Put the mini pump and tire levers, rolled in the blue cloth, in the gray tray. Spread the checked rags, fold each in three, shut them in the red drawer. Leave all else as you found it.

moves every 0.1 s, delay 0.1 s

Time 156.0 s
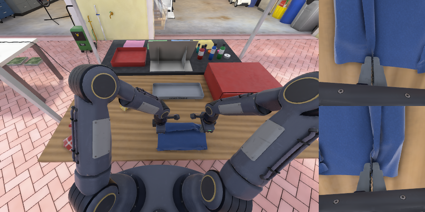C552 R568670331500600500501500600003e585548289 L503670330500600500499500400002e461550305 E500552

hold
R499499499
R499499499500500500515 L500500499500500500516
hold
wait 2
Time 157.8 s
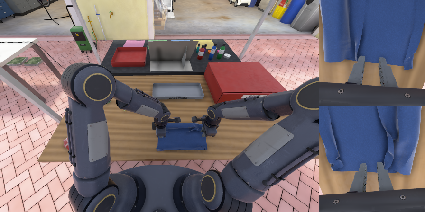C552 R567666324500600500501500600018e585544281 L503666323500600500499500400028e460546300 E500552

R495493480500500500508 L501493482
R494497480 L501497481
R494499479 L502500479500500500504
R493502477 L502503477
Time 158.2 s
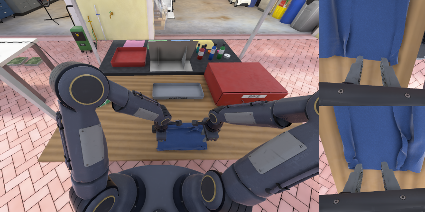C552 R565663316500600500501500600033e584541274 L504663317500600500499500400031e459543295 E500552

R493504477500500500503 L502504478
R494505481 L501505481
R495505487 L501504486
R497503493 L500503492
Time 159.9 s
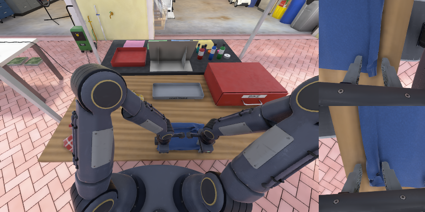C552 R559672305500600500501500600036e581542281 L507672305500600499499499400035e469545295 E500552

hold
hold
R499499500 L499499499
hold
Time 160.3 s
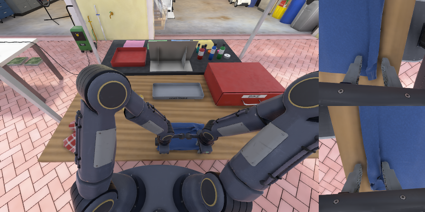C552 R558673305500600500501500600036e580543283 L507673305500600499499499400035e471546296 E500552

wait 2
R500500498500500500494 L499500498500500500495
R500500497500500500488 L499500498500500500489
L499499497
R499499498500500500482 L500499497500500500483
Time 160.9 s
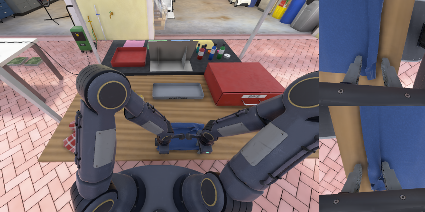C552 R558673304500600500501500600036e580543283 L507673305500600499499499400035e471546296 E500552

R499499497
R499499497500500500493 L500500498500500500494
R500499497 L499500498
R500499497500500500495 L499500497501500500494
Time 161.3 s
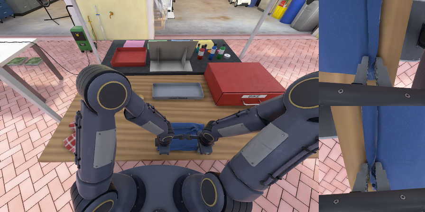C552 R558673304500600500501500600012e580542283 L507673304500600499499499400012e471546295 E500552

L499499497501500500494
R499500497
R499500497 L499500498
R499500497 L500500497
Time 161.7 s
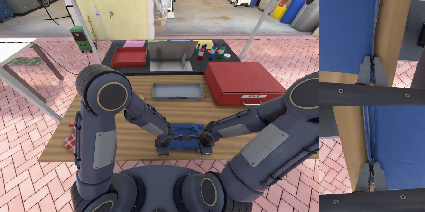C552 R558673303500600500501500600006e580542283 L507673303500600500499500400005e471545294 E500552

L500500497500500500490
hold
hold
hold
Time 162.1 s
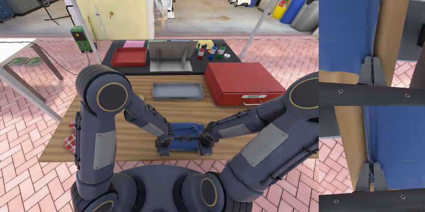C552 R558673302500600500501500600006e580542283 L507673303500600500499500400002e472545294 E500552

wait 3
R500494501 L498496501
R500489503 L498491503
R500483505 L499485505
R500480507 L499481507
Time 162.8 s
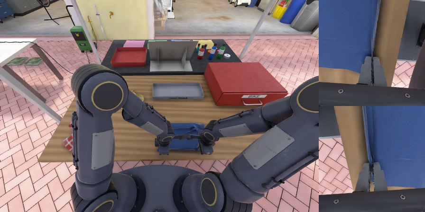C552 R558671303500600500501500600006e581541280 L507671304500600500499500400002e470544294 E500552

R500478509 L498479509
R500479509 L498479510
R500480510500500500495 L499480511
R500480511 L500481512
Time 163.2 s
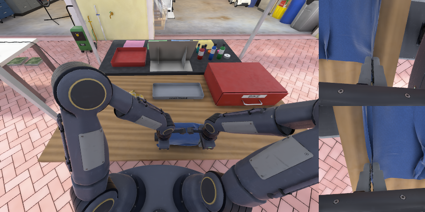C552 R558662307500600500501500600004e582539271 L507662308500600500499500400002e463542292 E500552

R499480513 L500481513
R499480514 L499480514
R499481514 L499481514
R500482515 L499482515
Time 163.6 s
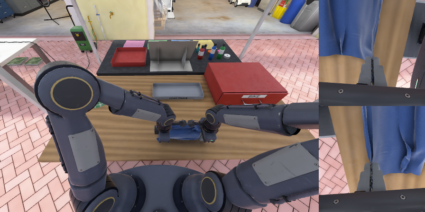C552 R558654313500600500501500600002e582538266 L507655313500600500499500400002e457540291 E500552

R500484516 L500484516
R500486517 L500485517
R499488518 L499488518
R499489519 L499490518
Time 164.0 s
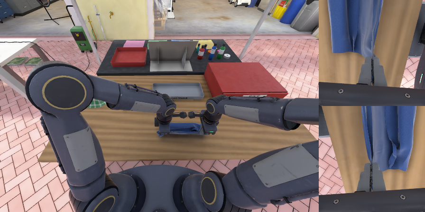C552 R559648320500600500501500600002e581537265 L507648320500600500499500400002e454540291 E500552

R499490520 L499491519
R500491521 L500491521
R500492522 L499492522
R500493522 L500493522
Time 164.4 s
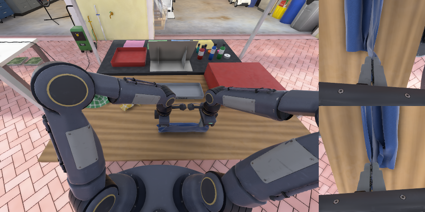C552 R559644328500600500501500600002e581538269 L507645329500600500499500400002e453541293 E500552

R499495522 L499495523
R499498522 L499498522
R499501522 L499501522
R500504522 L499504522
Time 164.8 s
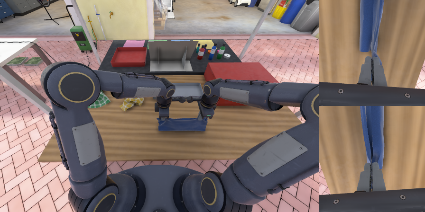C552 R559643338500600499501501600002e581540276 L507643338500600500499500400002e454544297 E500552

R500506522 L499506523
R500507522 L500507522
R499508520 L500508520
R499509519 L500510518
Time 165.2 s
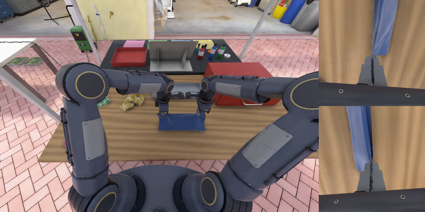C552 R559646347500600499501501600002e581544284 L507646348500600499499499400002e456548302 E500552

R499511517 L499512517
R499513515 L499513516
R500516513 L499516514
R500519513 L500518512
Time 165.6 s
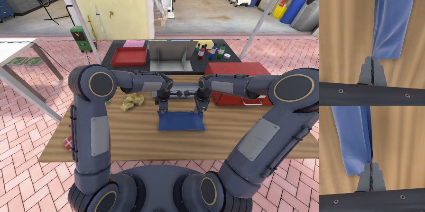C552 R559651354500600499501501600002e581548292 L507651355500600500499500400002e458552307 E500552

R500520511 L500520511
R499520509 L499520510
R499520508 L499521508
R499520507 L499521506
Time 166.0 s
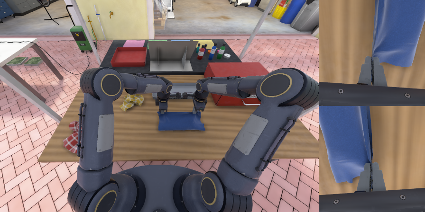C552 R559659359500600499501501600002e580553299 L507660360500600500499500400002e460558313 E500552

R500521506 L499521505
R500521504 L499521504
R500517502 L500517503
R499512501 L500512501
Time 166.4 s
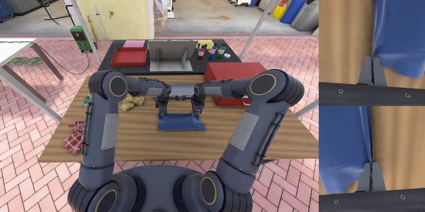C552 R559668361500600499501501600002e580558305 L507669362500600500499500400002e462563317 E500552

R499505500
L499501499
hold
hold
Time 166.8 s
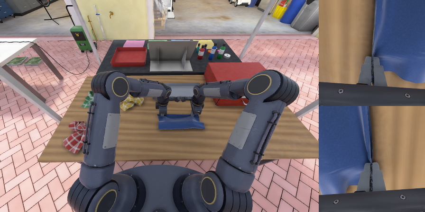C552 R559671362500600500501500600002e579559307 L507671362500600500499500400002e463565318 E500552

hold
R500499499500500500516 L500499500500500500516
hold
hold
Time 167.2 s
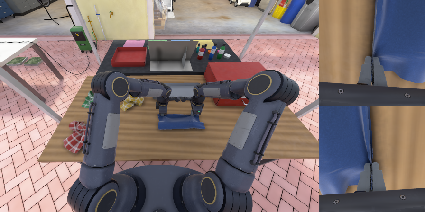C552 R559671362500600500501500600002e579559307 L507671362500600500499500400002e463565318 E500552

hold
hold
hold
hold
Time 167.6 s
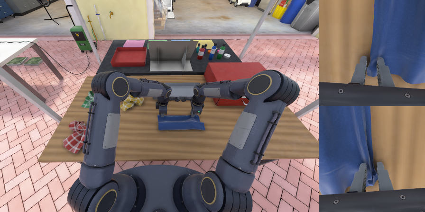C552 R559671362500600500501500600018e579559307 L507671362500600500499500400018e463565318 E500552

hold
R499499504 L499499503
R499498508501500499504 L499498506500500500504
R499495508 L500494507
R499490504500500499510 L501488504500500500510
R498479498 L502478498
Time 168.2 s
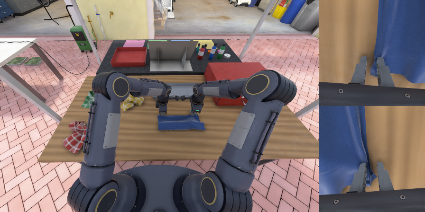C552 R559670364501600500501500600022e579560308 L507670364500600500499500400018e463566318 E500552

R498471493500500500506 L503470493501501500506
R497475488 L504475488
R497487484500500500507 L505488484500500500507
R495496479 L508497479
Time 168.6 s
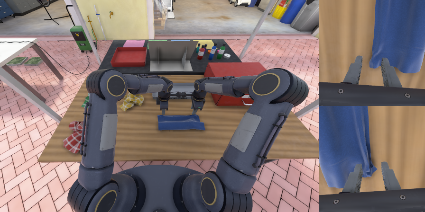C552 R558661362501600500501500600034e579555303 L509661363500600501499501400034e462561315 E500552

R495499473500500500506 L512499473500500500506
R493500466 L514500466500500500500
R493500464500501500503 L515500463500500500503
R493500468 L513500468
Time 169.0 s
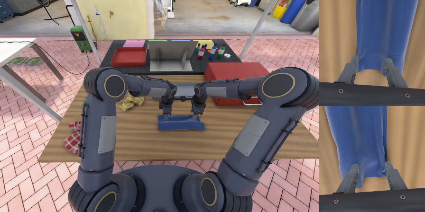C552 R556660352501600500501500600047e579550297 L513660352500600500499500400047e464556310 E500552

R495500475500500500500 L510500475
R497499486 L506500486
R499499494
hold
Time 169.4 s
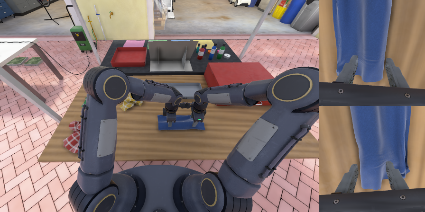C552 R554660342501600501501499600050e579547292 L518660342500600500499500400050e467553307 E500552

hold
R499503499500500500503 L499503499500500499503
R499507499500500500506 L499507499500500499506
R499510498 L499509499
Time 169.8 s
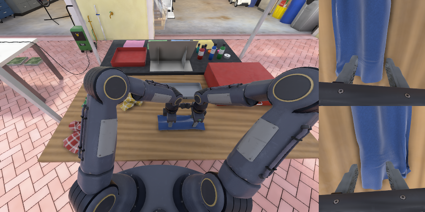C552 R554661342500600500501500600050e579547292 L518661342500600500499500400050e467554307 E500552

R499509498 L499508499
R499505499 L499505499
hold
hold
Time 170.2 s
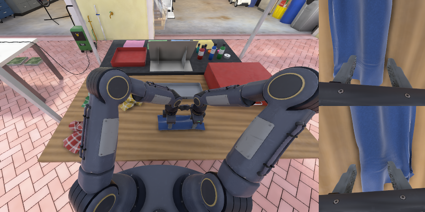C552 R554664341500600500501500600056e578548294 L518664342500600500499500400056e467555308 E500552

R500499499
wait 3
R499501499 L499501499
R499503499 L499503499
R499505499499499501500 L499505499500499500500
R500505499 L500505499
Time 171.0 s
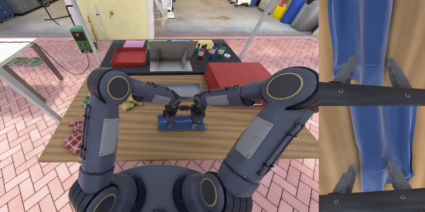C552 R554665341500600500501500600056e578548295 L518665342500600500499500400056e468555309 E500552

R500505499500500500500 L500505499
R500505499 L500505499
R499505499 L499505499
R499505499 L499505499
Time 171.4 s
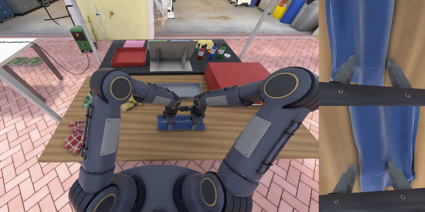C552 R554668341500600500501500600056e579550296 L518667342500600500500500400056e469556309 E500552

R499505499 L499505499
R500505499 L500505499
R500504499 L500504499
hold
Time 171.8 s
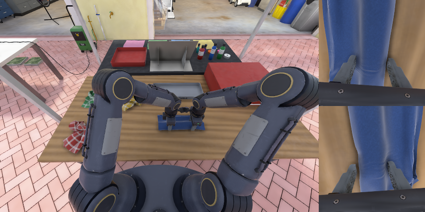C552 R554670341500600500501500600056e578551298 L518670342500600500500500400056e469558310 E500552

hold
hold
R499499500500500500492 L499499499500500500491
hold
hold
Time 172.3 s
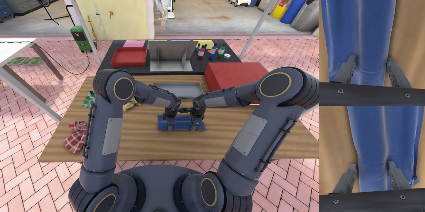C552 R554671341500600500501500600056e578551298 L518670342500600500500500400056e470558310 E500552

hold
R499499499500500500492 L500499499500500500492
hold
R500499499500500500497
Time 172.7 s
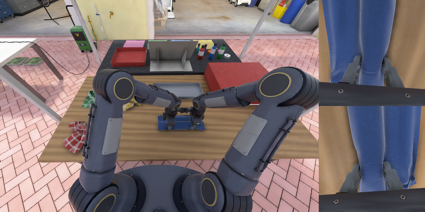C552 R554671341500600499501501600040e578551298 L518670342500600500500500400039e470558310 E500552

hold
hold
hold
R499499499500500500492 L499500499500500500492
hold
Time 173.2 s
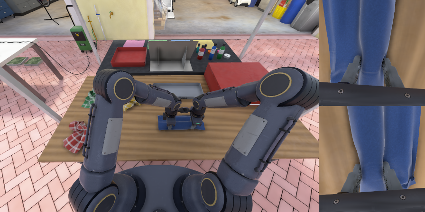C552 R554671341500600499501501600037e578551298 L518670341500600500500500400039e470558310 E500552

hold
hold
hold
hold
R499500499500500500492 L499499499501500500492
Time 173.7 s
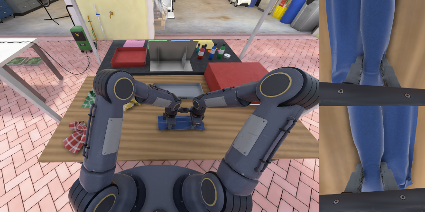C552 R554671341500600499501501600029e578551298 L518670341500600500500500400031e470558310 E500552

hold
L499500499500500500492
R500499499
hold
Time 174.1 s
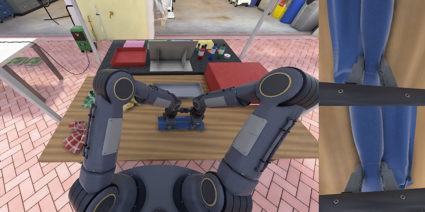C552 R554671341499600499501501600029e578551299 L518670341500600500500500400025e470558310 E500552

L499499499500500500504
L499499499500500500492
R500499499500500500492
hold
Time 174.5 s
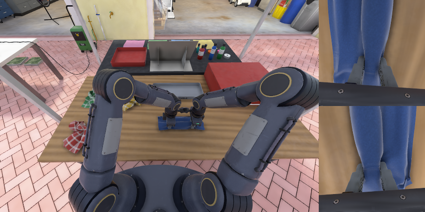C552 R554671341499600499501501600027e579551298 L518670341500600500499500400025e470558310 E500552

hold
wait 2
R499499499
R497499499 L497500500 B500498500
R495499499 L495500499 B500496500
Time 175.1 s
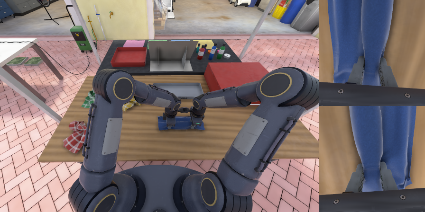C552 R554671341499600499501501600027e579551298 L518670341500600500499500400025e470558310 E500552

R494500499 L494499499 B500494500
R493500498 L492499499 B501493500
R491499498 L490500499 B501491500
R489499498 L488500499 B501490500
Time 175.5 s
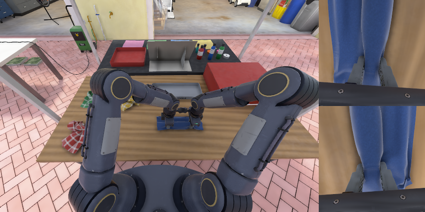C552 R551671341499600499501501600027e577551299 L515670341500600500499500400025e468557310 E500552

R488499498 L488500499 B501488500
R486499498 L485499498 B501487500
R485500498 L485499498 B501485500
R484499498 L484500498 B501485500
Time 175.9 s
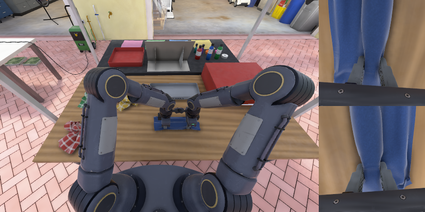C552 R546671341499600499501501600027e574551300 L510670341501600500499500400025e464556310 E500552

R483499498 L483500498 B501484500
R482499498 L482499499 B501483500
R483499498 L483500498 B501483500
R483499498 L482500498 B501482500
